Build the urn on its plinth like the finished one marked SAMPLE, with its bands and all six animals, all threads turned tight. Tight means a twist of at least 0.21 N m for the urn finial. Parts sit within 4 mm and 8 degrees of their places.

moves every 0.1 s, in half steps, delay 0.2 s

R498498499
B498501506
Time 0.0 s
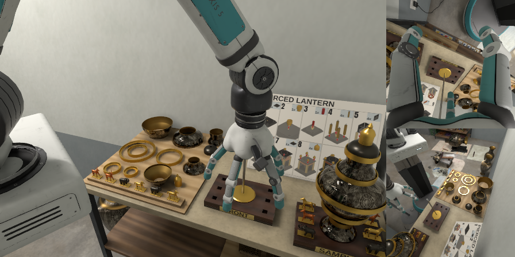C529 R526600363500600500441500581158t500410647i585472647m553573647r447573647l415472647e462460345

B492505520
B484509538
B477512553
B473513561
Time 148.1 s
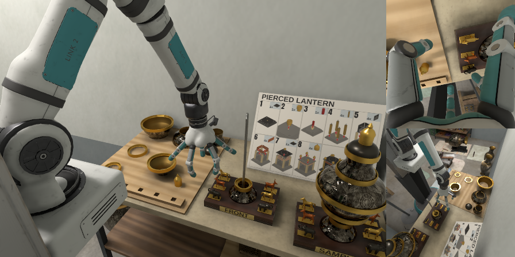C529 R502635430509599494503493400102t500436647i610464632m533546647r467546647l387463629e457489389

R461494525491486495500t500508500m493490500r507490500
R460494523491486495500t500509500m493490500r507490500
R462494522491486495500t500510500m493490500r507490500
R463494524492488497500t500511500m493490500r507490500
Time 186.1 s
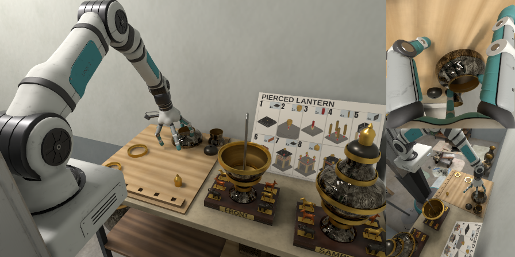C529 R475649503518598510586480547131t500429647i611464631m545560646r455559646l387464629e444518423

R500456496r513497501
R501468497m487496501r514497501
Rm486496501
Rr515496501
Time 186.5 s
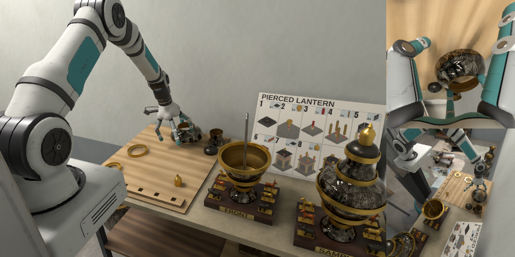C529 R475641502518598510586480547130t500429647i613463629m544558646r455559646l387464629e443513421

Rm485497500r516496500
hold
R500492496m484497500r517496500
R502474490r517496500
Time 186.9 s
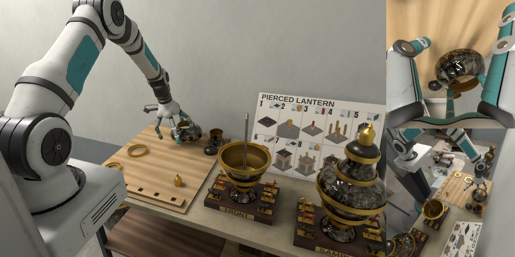C529 R475641503518598510586480547129t500429647i613463629m544558646r455558646l387464629e443513421

R508452480501502497500m483496501
R521434455499504498500m482496501r518496500
R532424432499506498500
R541418414499506498500m481496501r518496500
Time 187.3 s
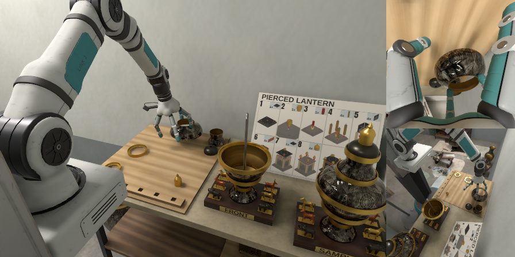C529 R476635500519598510586479546129t500429647i613463629m545558646r456558646l387464629e443507416

R544418406498506496500m480496500r519496500
R543418404496506497500
R542416407497506499500m479496500r520496500
R541414410499506498500
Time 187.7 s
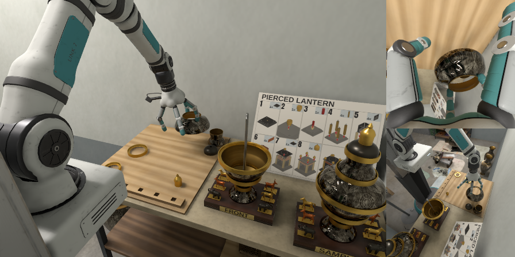C529 R485618482520598509588478542129t500429647i613463629m545558646r456558646l387464629e444491400

R540412408499506498500m478496500r521496500
R539410409499506498500
R539408410498506496500
R538408413496506497500m477495499r522496499
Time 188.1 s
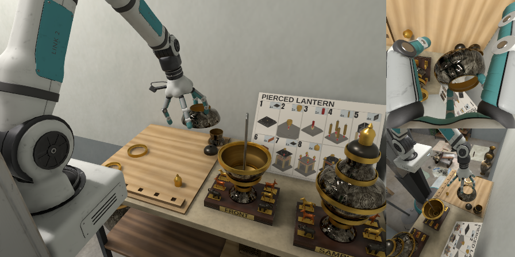C529 R493600463521598507589478539128t500429647i613463629m545558646r456558646l387464629e441480381

R538408413496506497500
R540410412496506497500m476495499r523496499
R540414408496506497500m476496499
R546418405498508496500m475496499r524496499
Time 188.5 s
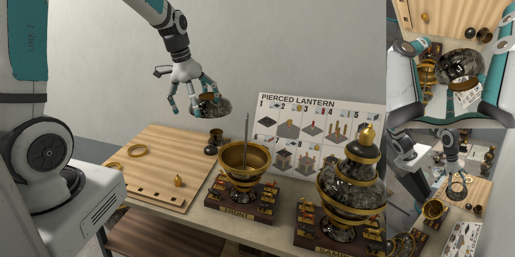C529 R501581444523597505591477536128t500429647i613463629m544557646r456558646l387464629e435474364

R551426403499510498500
R555438401501512502500r525496499
R554452404503512505500m474496499
R547474418504512505500r526495500
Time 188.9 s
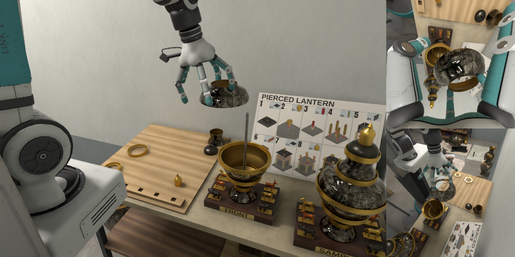C529 R511565424523597504592477530128t500429647i613463629m544557646r456558646l387464629e428472353

R537496438504510503500m473496499
R521520466r527495499
R508542485m472496499
R501568497r528494499
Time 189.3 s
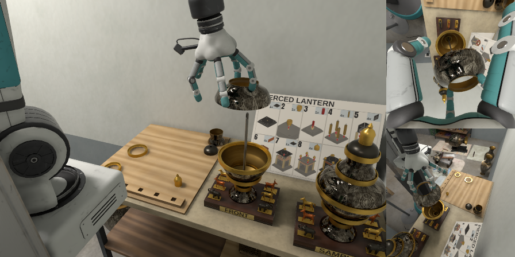C529 R520562409520598505595480522128t500429647i613463629m544558646r456558646l387464629e427472351

R502588499
R500600500r529494499
R499602498m471496498
R499598498r530494498
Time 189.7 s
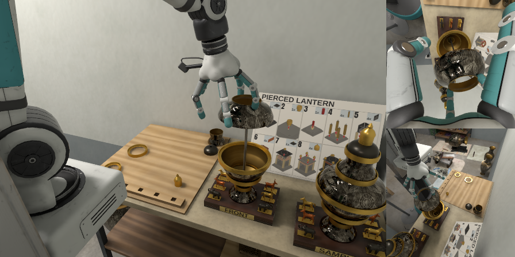C529 R520578408520598504595480522128t500429647i613463629m544558646r456558646l387464629e433472355

R501590497m470495498
R499570498
R499548498m469495498r531494498
R499522498
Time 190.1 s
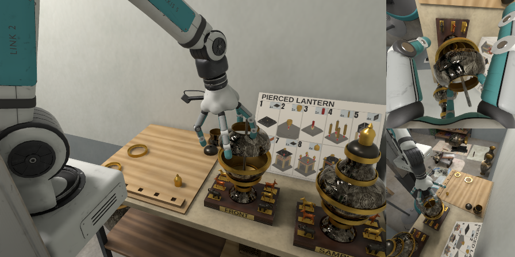C529 R521599408520598504595480523128t500429647i613463629m544558646r456558646l387464629e443475361

Rm468495498
R499496498r532494498
hold
Rm467495497r533494497
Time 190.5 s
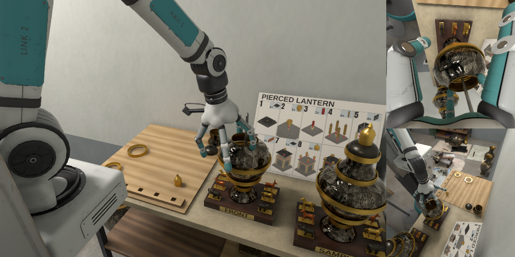C529 R521604408520598504595480522128t500429647i613463629m544558646r456558646l387464629e444475362

R503502501
R504510505m466495497
R504512503r534494497
R502512499m465495497
R498508496
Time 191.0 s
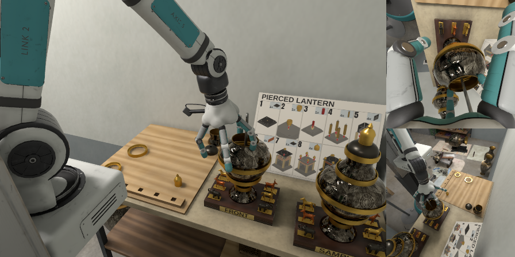C529 R521605409520598504595480522128t500429647i613463629m544558646r456558646l387464629e446476364

R497504495r535493497
R498500496m464495497
Rr536493497
Rm463494496r536493496
